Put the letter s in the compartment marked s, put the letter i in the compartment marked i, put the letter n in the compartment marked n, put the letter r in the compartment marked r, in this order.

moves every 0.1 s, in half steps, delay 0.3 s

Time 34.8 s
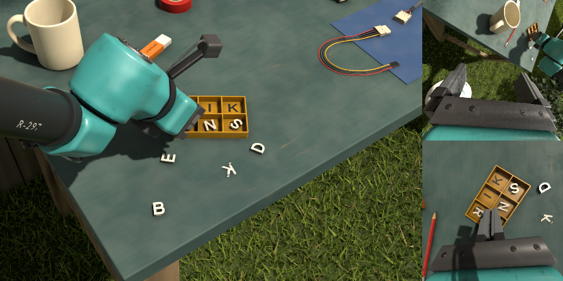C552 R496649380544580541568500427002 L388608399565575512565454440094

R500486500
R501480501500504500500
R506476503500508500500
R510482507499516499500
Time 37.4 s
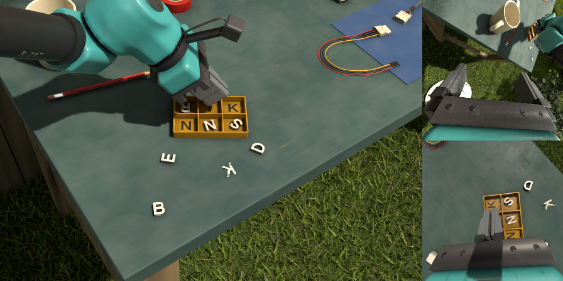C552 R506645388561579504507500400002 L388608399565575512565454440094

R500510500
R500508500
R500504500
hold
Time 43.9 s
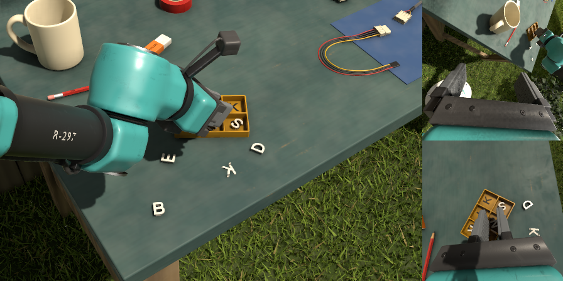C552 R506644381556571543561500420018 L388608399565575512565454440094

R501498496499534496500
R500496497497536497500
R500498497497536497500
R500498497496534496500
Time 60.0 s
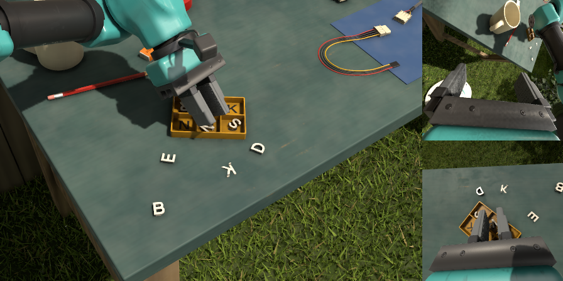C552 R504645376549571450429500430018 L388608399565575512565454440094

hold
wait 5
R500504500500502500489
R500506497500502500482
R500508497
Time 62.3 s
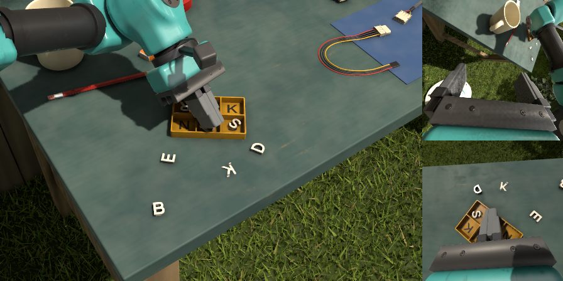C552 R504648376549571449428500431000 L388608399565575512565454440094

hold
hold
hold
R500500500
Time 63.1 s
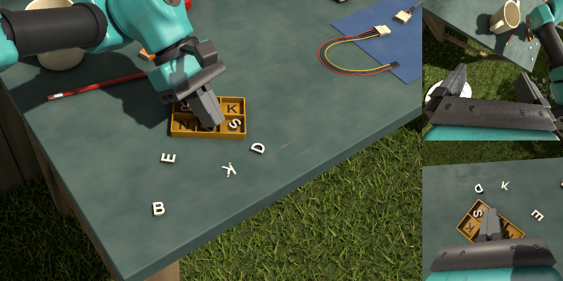C552 R504648376549571449428500431000 L388608399565575512565454440094

R500486500
R500494500
R500504500
R500506500
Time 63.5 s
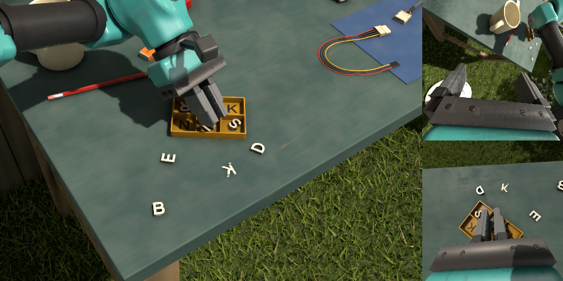C552 R504645376549571449428500431014 L388608399565575512565454440094

R500504500
hold
hold
hold
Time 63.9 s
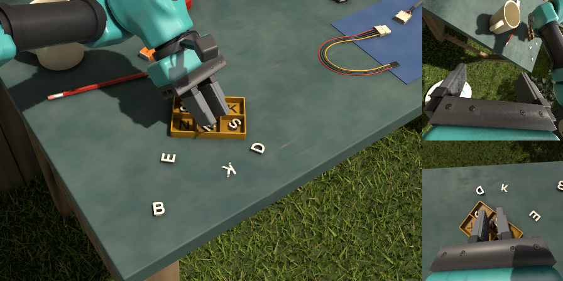C552 R504645376549571449428500431018 L388608399565575512565454440094

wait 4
R500506500
R500510500
R500510500
R500508500
R500508500
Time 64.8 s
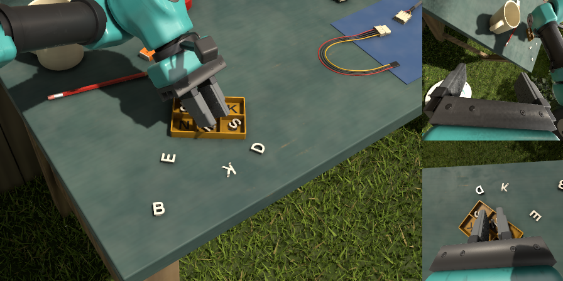C552 R504647376549571449428500431018 L388608399565575512565454440094

R499506499
R500508497
R500510497500500500500
hold
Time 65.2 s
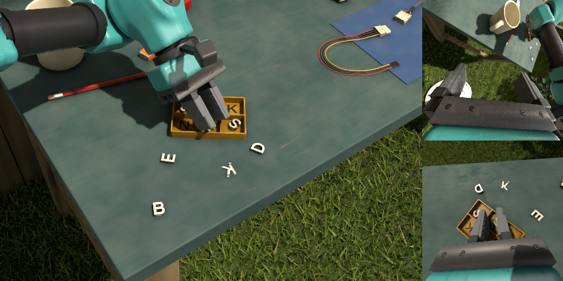C552 R504648376549571449428500431018 L388608399565575512565454440094

hold
hold
R499510499500500500497
hold
R500508500499500501497
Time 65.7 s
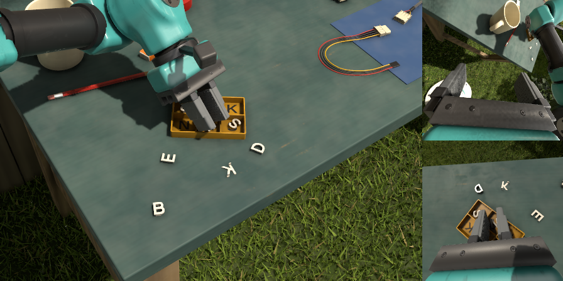C552 R504648376549571449428501431018 L388608399565575512565454440094

hold
hold
R500506497500500500496
R500506497500500500509
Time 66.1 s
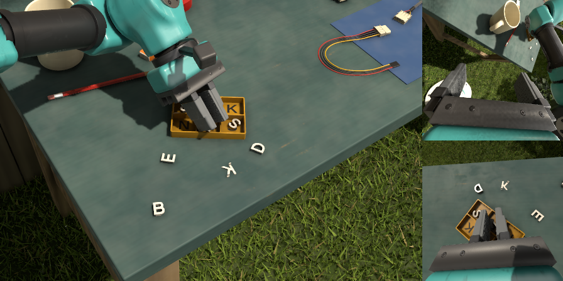C552 R504648376549570449428500431014 L388608399565575512565454440094

hold
R500506500
hold
hold
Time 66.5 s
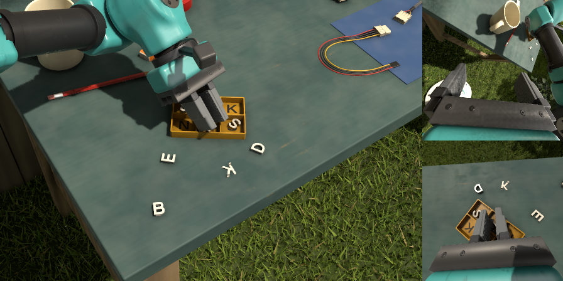C552 R504648376550570449428500430014 L388608399565575512565454440094

R500500497
R500494497
R500488500
R499484501
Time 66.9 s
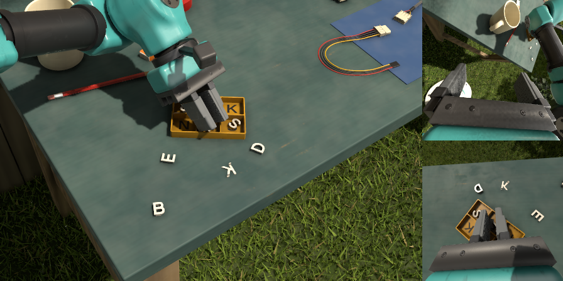C552 R504648376549570449428500430014 L388608399565575512565454440094

R494478500
R486474500501500501509
R470484502
R456500502501500501500
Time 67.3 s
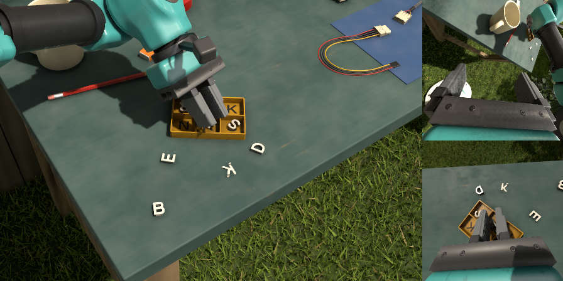C552 R504645376549570449428500430015 L388608399565575512565454440094

R465508502501500501500
R480510500
R490508499
R497502500501500501500
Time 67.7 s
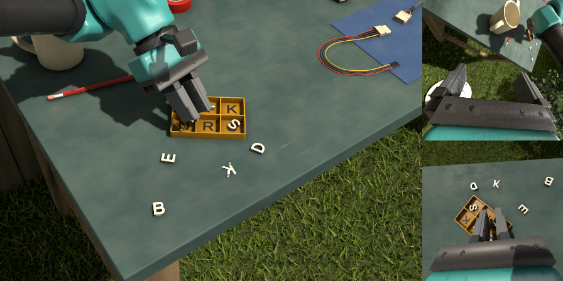C552 R496644377549571450428501430015 L388608399565575512565454440094

hold
hold
hold
hold
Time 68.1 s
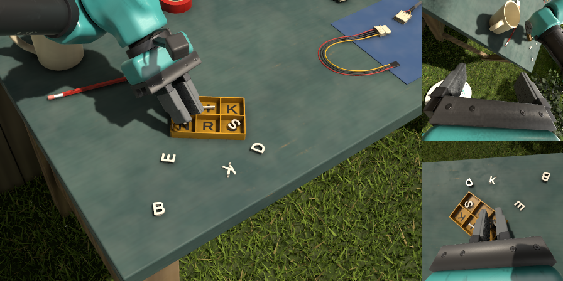C552 R495645376548572450428500430015 L388608399565575512565454440094

hold
R500504500
R499510499
R499512499
R500512500
R500510500500502500500
R500506500
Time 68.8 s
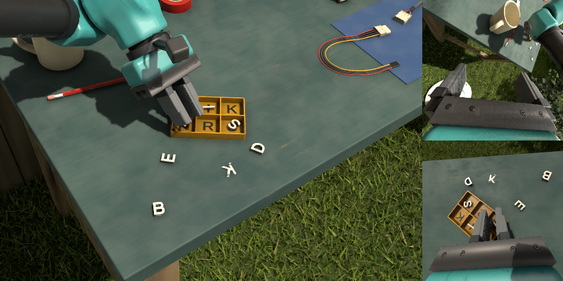C552 R495646376548572450428500430015 L388608399565575512565454440094

hold
R500502500
hold
hold
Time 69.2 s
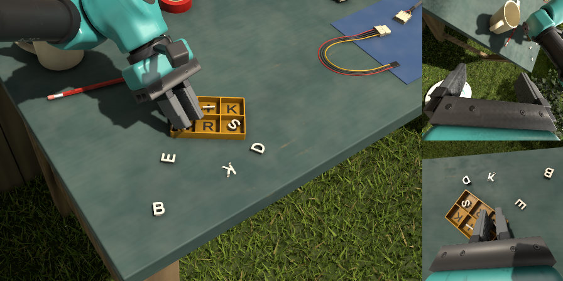C552 R495648376548572450428500431015 L388608399565575512565454440094

hold
R500500500500500500510
hold
hold
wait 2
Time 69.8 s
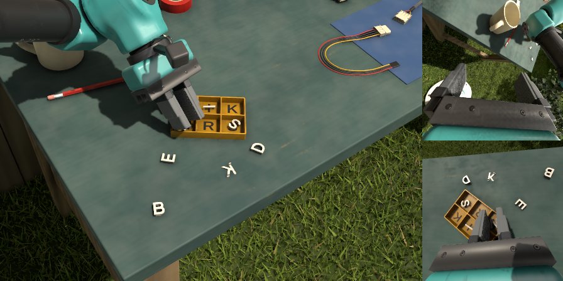C552 R495648376548572450428500431020 L388608399565575512565454440094

R500502500500500500495
hold
hold
hold
R500498500
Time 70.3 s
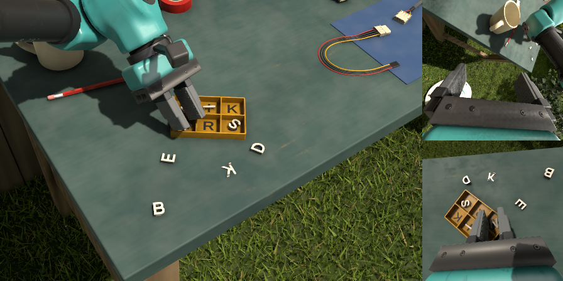C552 R495648376548572450428500431017 L388608399565575512565454440094

R500496500
R500492500
R501488501
R502480507500498500500
R500478517
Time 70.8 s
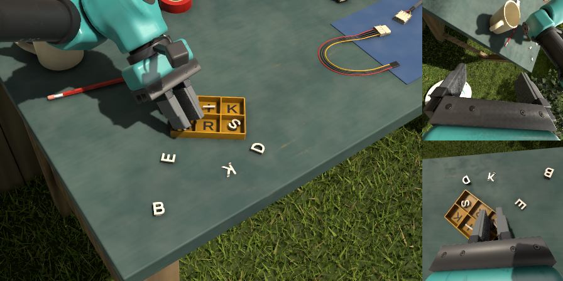C552 R495648376548572450428500431017 L388608399565575512565454440094

R500490534503498503500
R502506544503498506500
R500512534
R499512518501500501500
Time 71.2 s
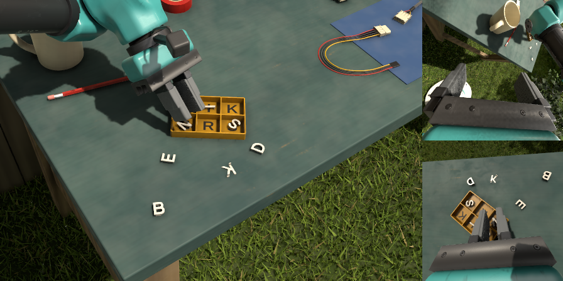C552 R495644379548572451428500430017 L388608399565575512565454440094

hold
hold
hold
hold
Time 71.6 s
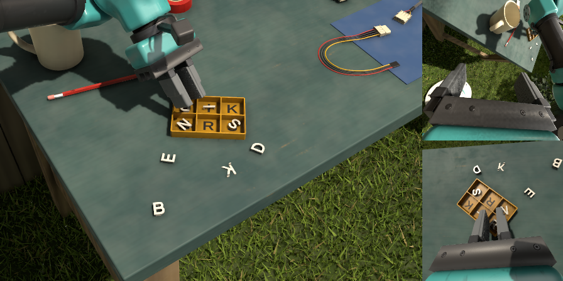C552 R496646385547574452429500430017 L388608399565575512565454440094

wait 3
R500502503500500500490
R500504503500500500483
R499508501
R500508500
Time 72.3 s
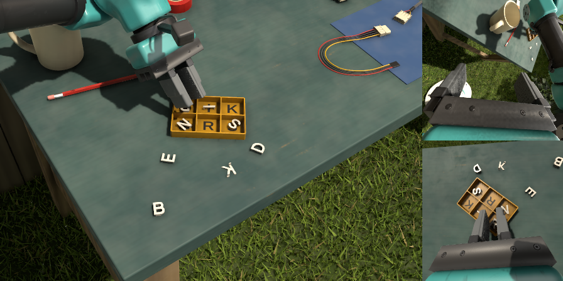C552 R496646385547574452429500430015 L388608399565575512565454440094

R500508500
R500506500
R500506500
hold
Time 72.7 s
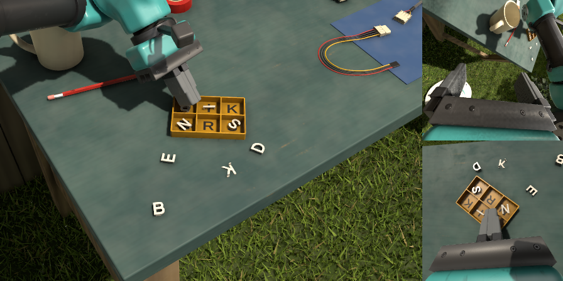C552 R495647386547574452429500430000 L388608399565575512565454440094

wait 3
R501502499
R503502497
R504502493
R504502490
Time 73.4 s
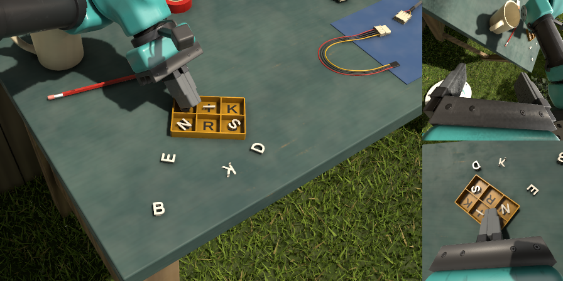C552 R496648386547574452429500430000 L388608399565575512565454440094

R504502490
R506502491
R503502494
hold
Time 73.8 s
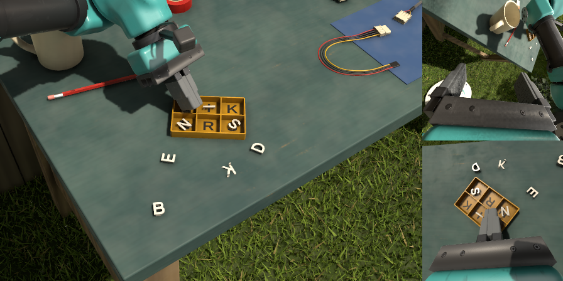C552 R496648384547574452429500430000 L388608399565575512565454440094

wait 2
R500500500
R500496500
R500492500
R500488500500500500516
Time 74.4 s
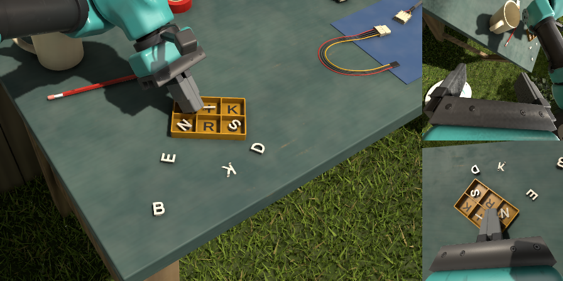C552 R497648383547574452429500430000 L388608399565575512565454440094

R499486501
R496486504
R493494507
R492502509
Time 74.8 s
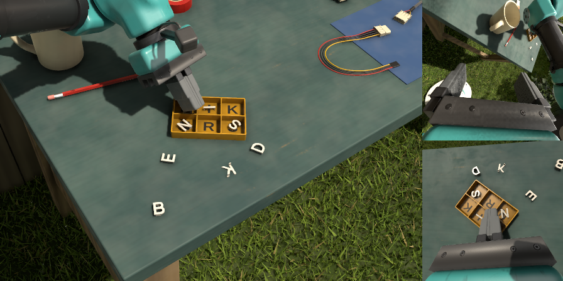C552 R497647383547575452429500430003 L388608399565575512565454440094

R493506507
R497504506
hold
hold
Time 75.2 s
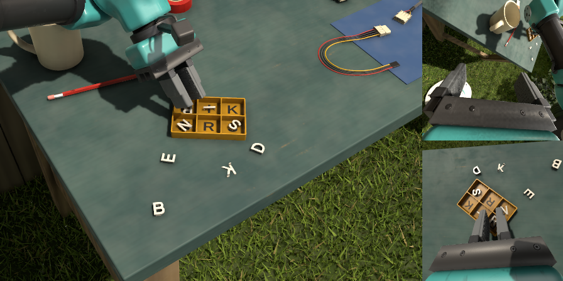C552 R495645385547574452429500430016 L388608399565575512565454440094

R500500500
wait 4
R501500501500500500492
R501502501
R501504501
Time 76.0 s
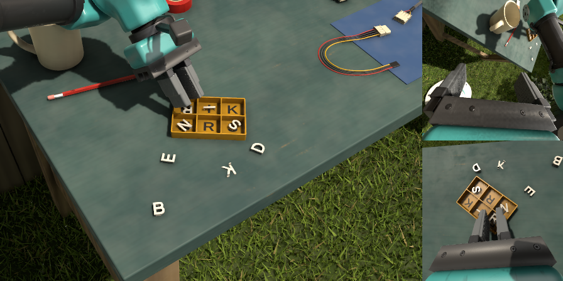C552 R495646386547574452429500430016 L388608399565575512565454440094

R503504500
R501506499
R500506500
R500508500
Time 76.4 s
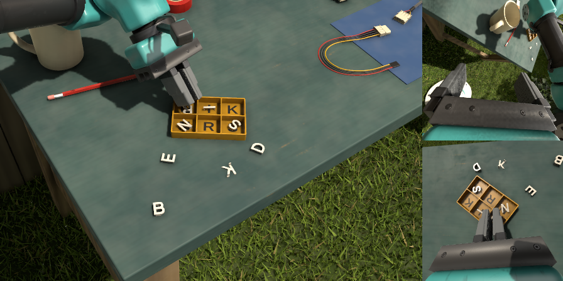C552 R495646386547575452429500430006 L388608399565575512565454440094

R500510500
R500508500
hold
R500502500
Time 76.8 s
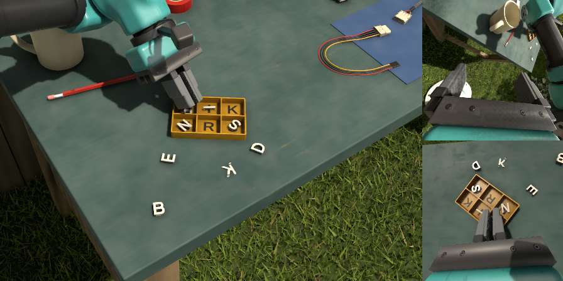C552 R495648386547575452429500430006 L388608399565575512565454440094

hold
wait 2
R500500500500500500497
hold
hold
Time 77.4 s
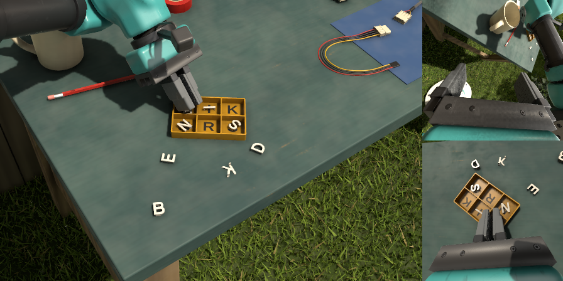C552 R495649386547574452429500430006 L388608399565575512565454440094

hold
hold
hold
R500496500500500500508
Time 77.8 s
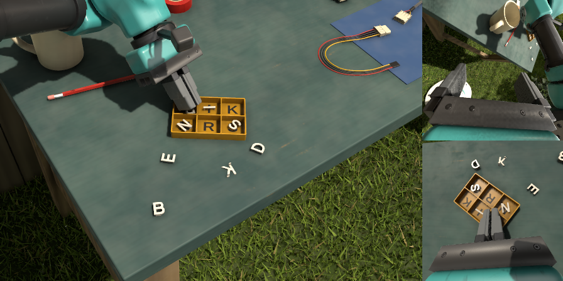C552 R495649386547574452429500430002 L388608399565575512565454440094

R500492500
R500488500
R501486499
R507478493
R515474484
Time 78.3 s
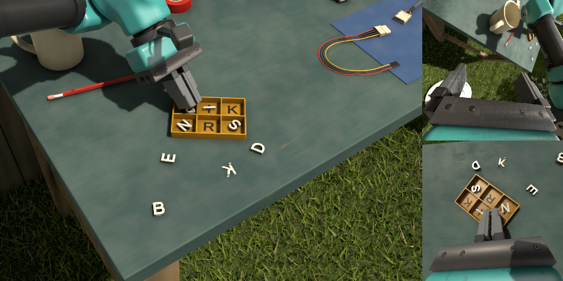C552 R495647386547574452429500430003 L388608399565575512565454440094

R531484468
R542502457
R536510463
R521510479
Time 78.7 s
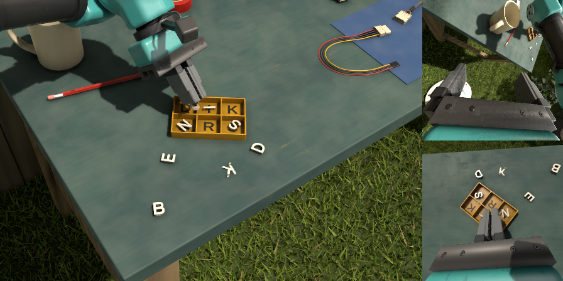C552 R498643383547574452429500430003 L388608399565575512565454440094

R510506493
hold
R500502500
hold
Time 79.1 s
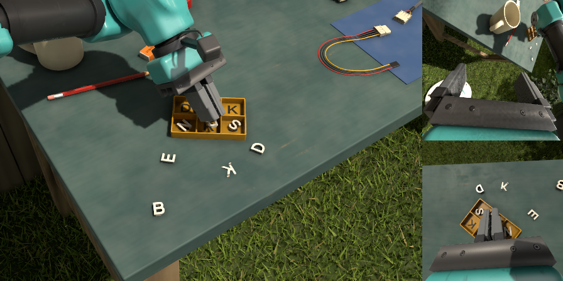C552 R504645376547574452429500430003 L388608399565575512565454440094

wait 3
R500504500
R500508500
R500512500
R500512500
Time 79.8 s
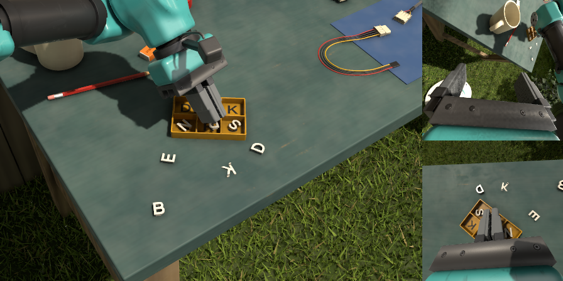C552 R504645376547574452429500430003 L388608399565575512565454440094

R500510500
R500506500
R500504500
hold
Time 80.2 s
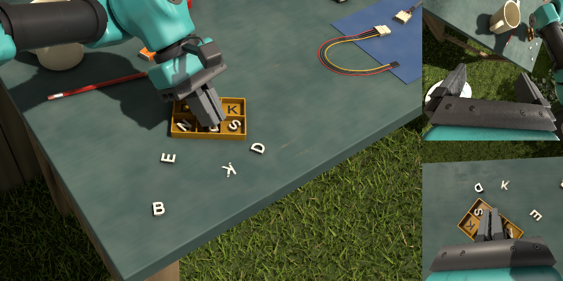C552 R504647376547574452429500430003 L388608399565575512565454440094

hold
R500502500500500500510
R500502500500500500506
hold
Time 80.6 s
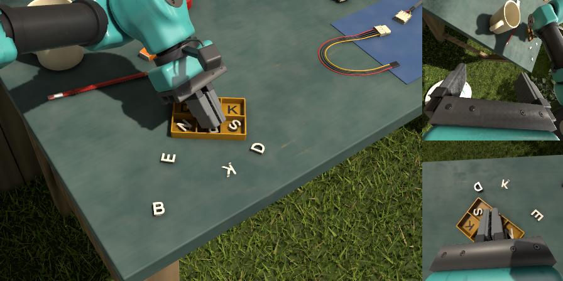C552 R504648376547574452429500430003 L388608399565575512565454440094

hold
hold
hold
hold
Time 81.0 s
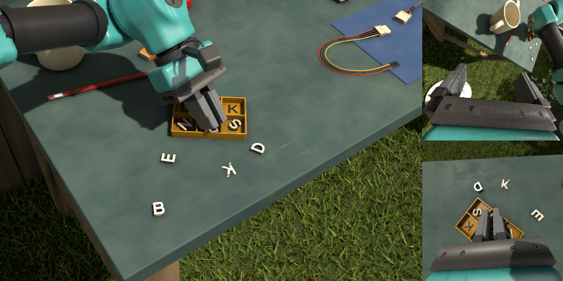C552 R504648376547574452429500430007 L388608399565575512565454440094

R500496500
R500490500
R500484500
R499480499500500500540
R497464497500500500540
R494448494500498500540
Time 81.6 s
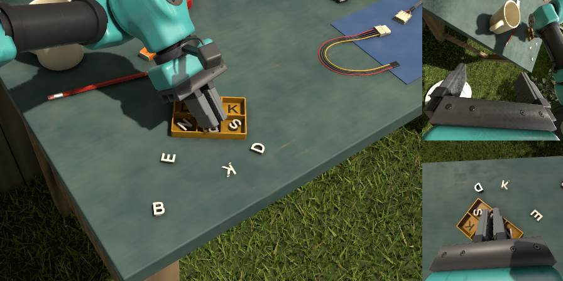C552 R504647376547574452429500430007 L388608399565575512565454440094

R486436489500498503540
R476430482501498504540
R467420476503500503540
R463414469504500504540
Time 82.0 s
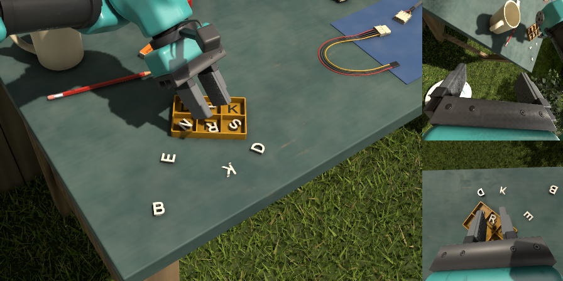C552 R503638375547574453429500429032 L388608399565575512565454440094

R460424467504500504539
R460440469504502504500
R467462476504502504500
R479480482503502503500
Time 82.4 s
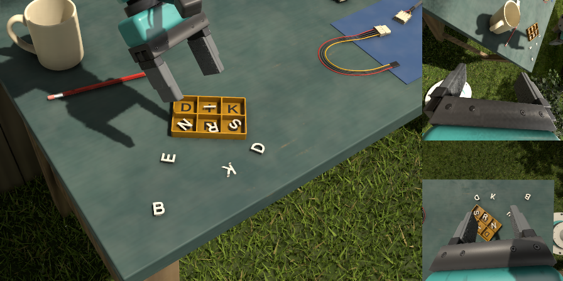C552 R494619369546577455430500429073 L388608399565575512565454439094

R490492490
hold
hold
hold
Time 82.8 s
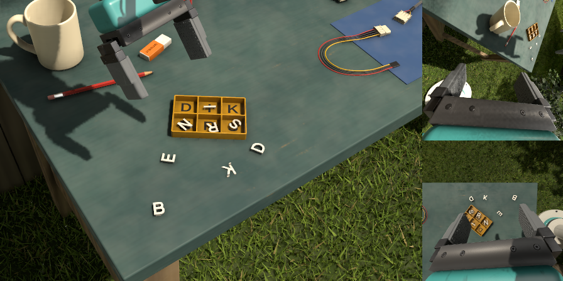C552 R489613365544579457429500429094 L388608399565575512565454440094

hold
hold
hold
hold
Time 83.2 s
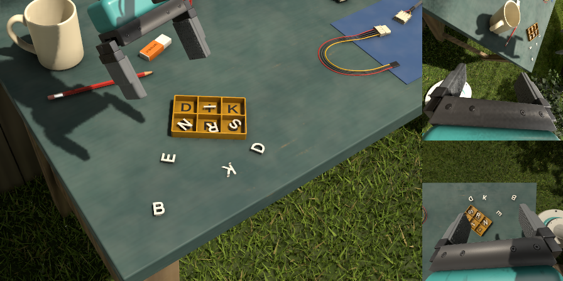C552 R489613365544579456429500429094 L388608399565575512565454440094

hold
hold
hold
